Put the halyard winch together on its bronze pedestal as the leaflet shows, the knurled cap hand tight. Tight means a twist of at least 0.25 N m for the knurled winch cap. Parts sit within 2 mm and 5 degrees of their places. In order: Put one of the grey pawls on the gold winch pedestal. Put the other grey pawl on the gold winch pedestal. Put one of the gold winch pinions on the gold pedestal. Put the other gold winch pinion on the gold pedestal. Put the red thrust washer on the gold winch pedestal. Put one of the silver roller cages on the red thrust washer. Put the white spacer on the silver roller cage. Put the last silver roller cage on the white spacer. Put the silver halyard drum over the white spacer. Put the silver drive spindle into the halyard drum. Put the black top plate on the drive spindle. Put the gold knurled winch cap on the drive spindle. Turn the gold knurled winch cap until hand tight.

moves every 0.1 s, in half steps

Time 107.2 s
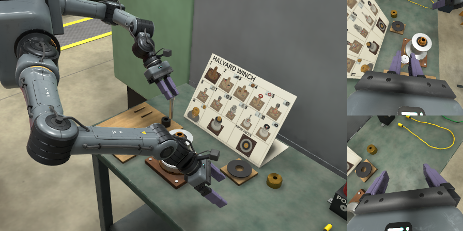C536 R548726461571571496495500400094e441646424 L511707560553564444427500431023e443672669

L518440411498512500500
L521444409500512500500
L521448407500514498500
L521464405500514498500
L519482407500512500500
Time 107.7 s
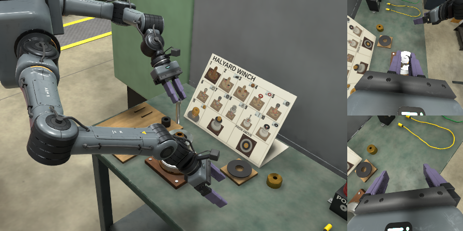C536 R548726461571571496495500400094e441646424 L516695534545564438419500441023e457663648

L513504431498508500500
L509518461498506500500
L503518486
hold
hold
hold
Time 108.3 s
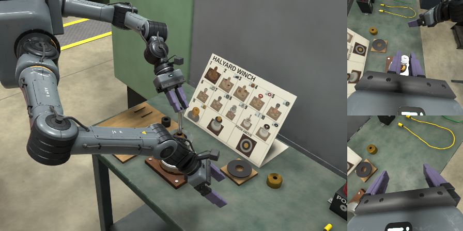C536 R548726461571571496495500400094e441646424 L517697526543564436417500444023e459663639

hold
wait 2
L500506500500500498500
L500514500
L500516500
L500518500
